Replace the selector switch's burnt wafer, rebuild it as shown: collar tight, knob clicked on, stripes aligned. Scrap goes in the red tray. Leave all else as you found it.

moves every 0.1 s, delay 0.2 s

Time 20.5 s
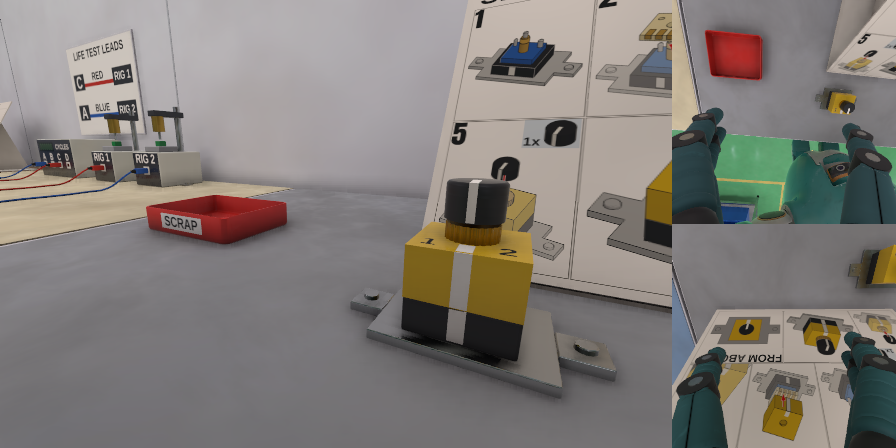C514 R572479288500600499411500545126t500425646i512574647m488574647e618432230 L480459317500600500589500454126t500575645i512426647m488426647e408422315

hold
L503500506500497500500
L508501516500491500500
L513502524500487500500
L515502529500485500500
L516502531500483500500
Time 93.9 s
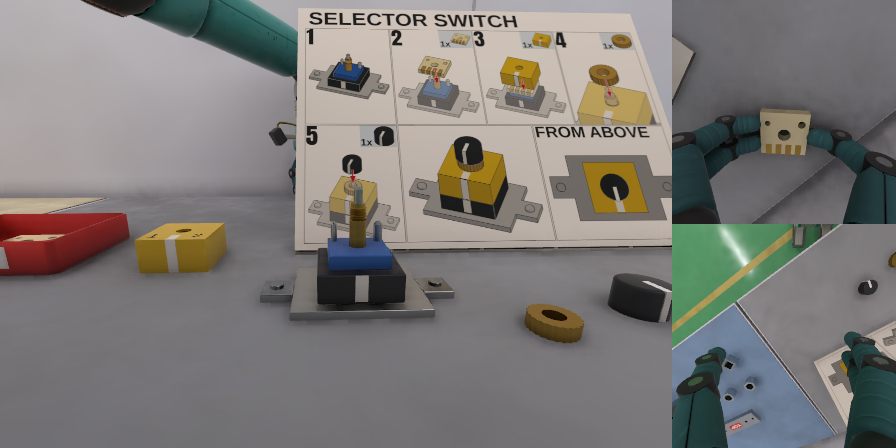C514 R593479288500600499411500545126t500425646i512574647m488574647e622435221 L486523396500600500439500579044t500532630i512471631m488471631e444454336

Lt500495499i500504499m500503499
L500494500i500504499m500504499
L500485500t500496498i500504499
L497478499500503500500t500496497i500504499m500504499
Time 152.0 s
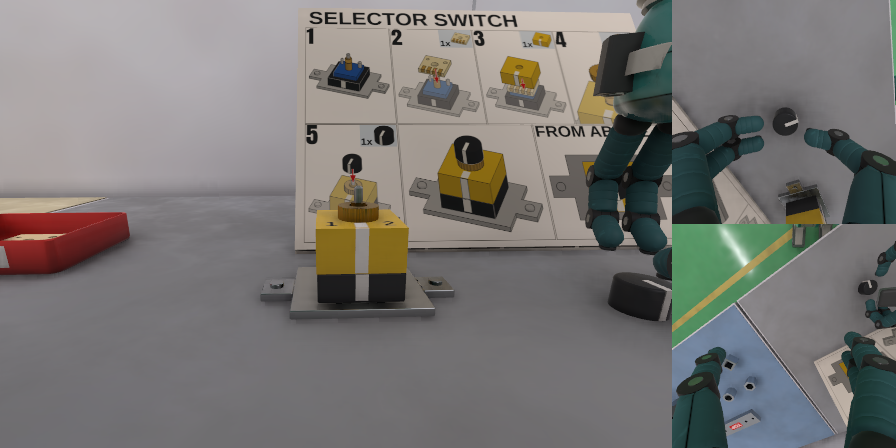C514 R593478289500600499411500545126t500425646i512574647m488574647e622435221 L545515296500600500460500408039t500529629i512472631m488472631e478440326

L500518500
L500514500
L500509499
hold
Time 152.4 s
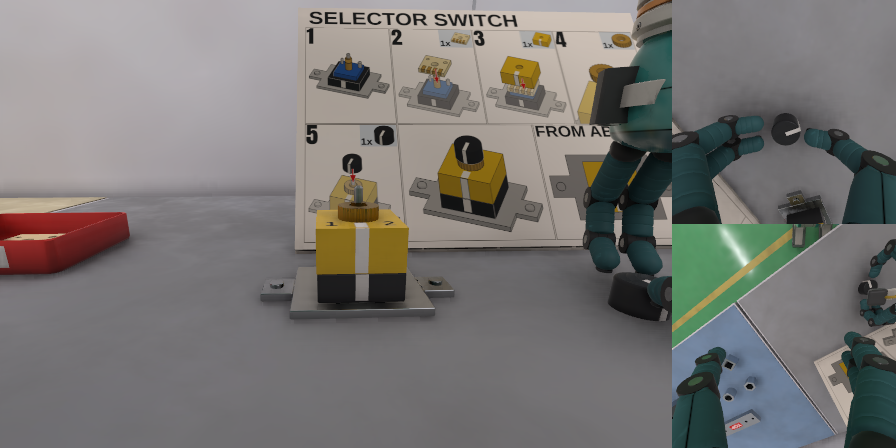C514 R593478289500600499411500545126t500425646i512574647m488574647e622435221 L545521296500600500460500408039t500529629i512472631m488472631e479443326

hold
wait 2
Lt500493500i500505500m500505500
hold
Li500505500m500505500
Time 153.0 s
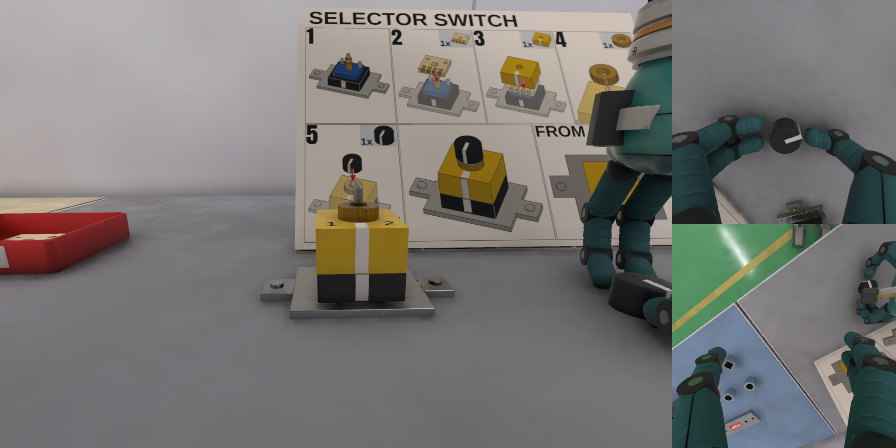C514 R593478289500600499411500545126t500425646i512574647m488574647e622435221 L545522296500600500460500408037t500527629i512473631m488473631e479444326

Li500505500m500505500
Li500505500m500505500
Lt500499500i500505500m500505500
Lt500501500i500505500m500505500
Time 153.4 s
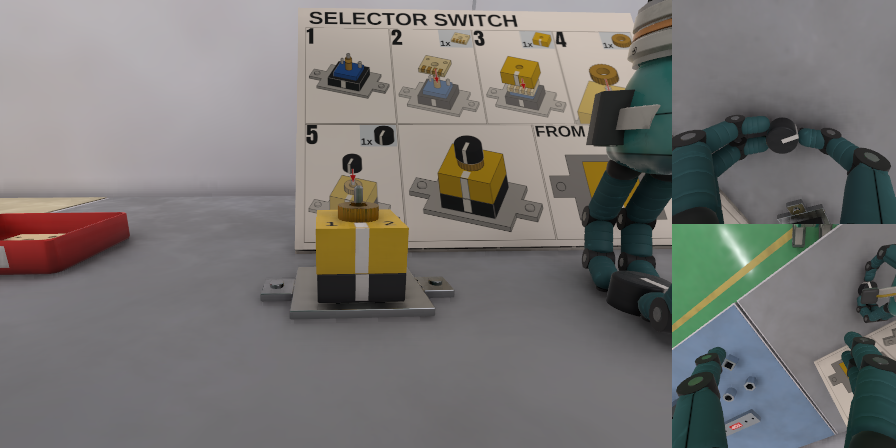C514 R593478289500600499411500545126t500425646i512574647m488574647e622435221 L545522296500600500460500408025t500522629i512480631m488480631e479444326

Lt500502500i500502500m500500499
Lt500493496i500506497m500506497
Lt500483491i500511493m500512493
Lt500481489i500513492m500514492
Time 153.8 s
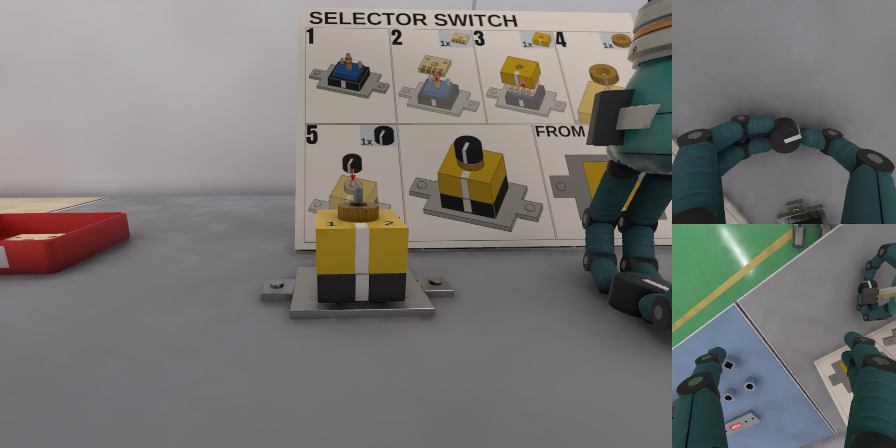C514 R593478289500600499411500545126t500425646i512574647m488574647e622435221 L545522296500600500460500408023t500523629i512483631m488482630e479444326

Lt500486493i500511494m500512494
L500495500t500487493
L500487500
L499477500
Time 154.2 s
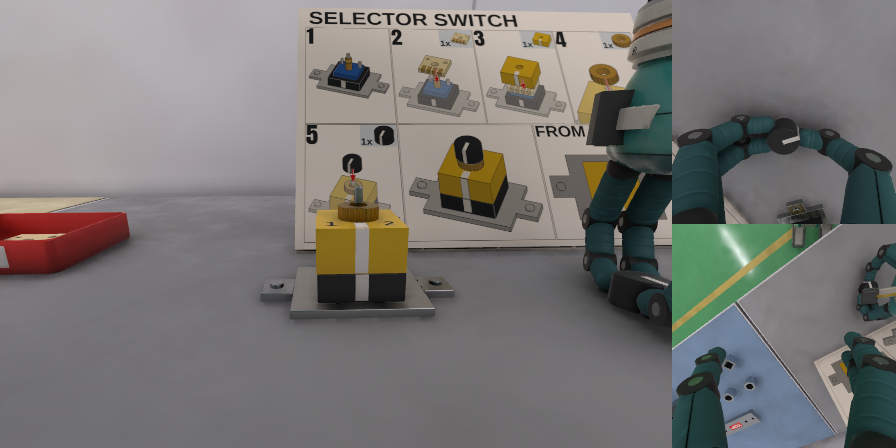C514 R593478289500600499411500545126t500425646i512574647m488574647e622435221 L545522296500600500460500408021t500520628i512483630m488482630e479444326

L498468500e496481496
L495464500e492477496
L491465501
L484471502
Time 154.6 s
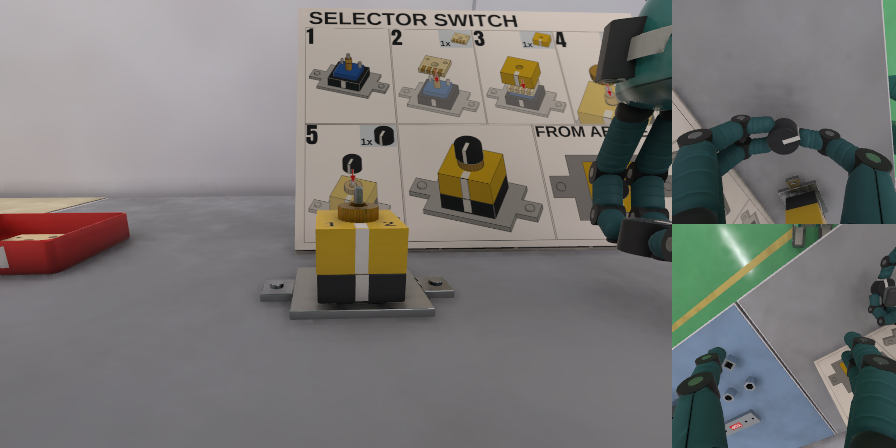C514 R593479288500600499411500545126t500425646i512574647m488574647e622435221 L544509296501600500460500408020t500520628i512483630m488483630e476436325

L478477503
L471484504
L465490505
L459495506
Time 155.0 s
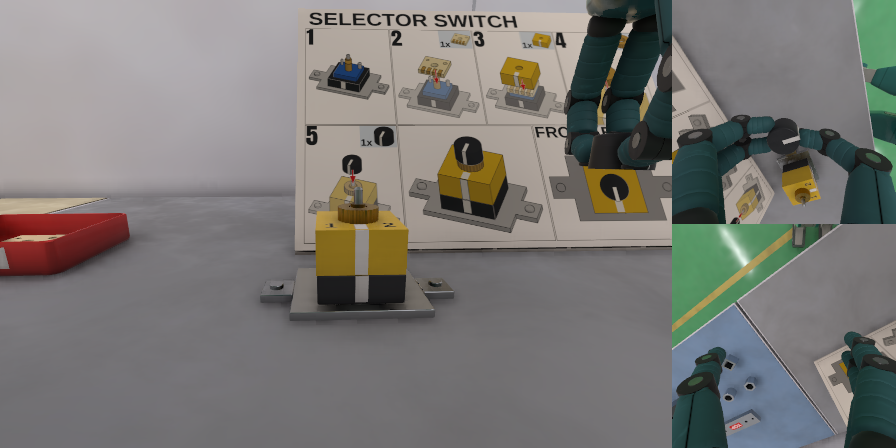C514 R593479288500600499411500545126t500425646i512574647m488574647e622435221 L535499298501600500460500408021t500520628i512483630m488483630e466431327

L454499506e456497505
L453500506e453496502
L454500506i500512493
L460501505t500485492i500513492m500513493
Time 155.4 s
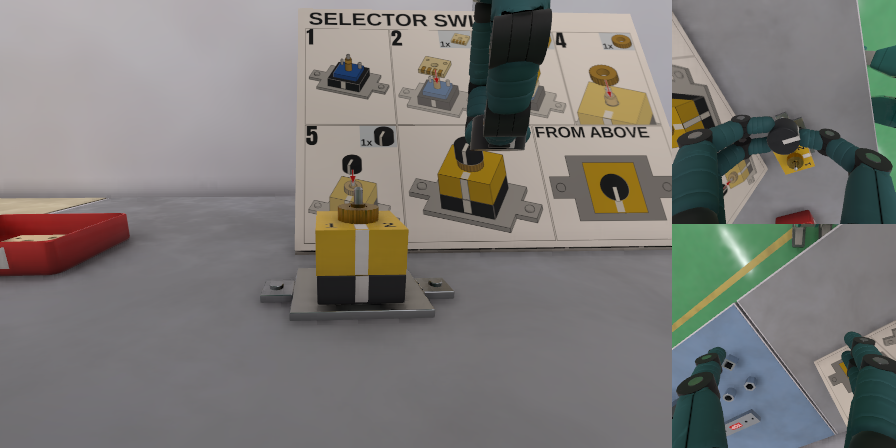C514 R593479288500600499411500545126t500425646i512574647m488574647e622435221 L516497300501600500460500408021t500520628i512483630m488483630e446430329

L469503504t500487493i500512493m500511494
L479507503
L488511502
L495510501
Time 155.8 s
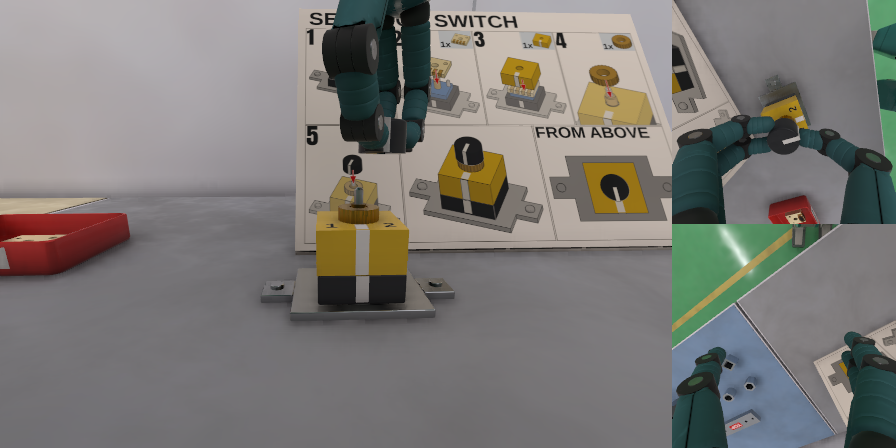C514 R593479288500600499411500545126t500425646i512574647m488574647e622435221 L502499302501600500460500408021t500520628i512483630m488482630e431432329

L499505501500499501500
L500501500
hold
hold
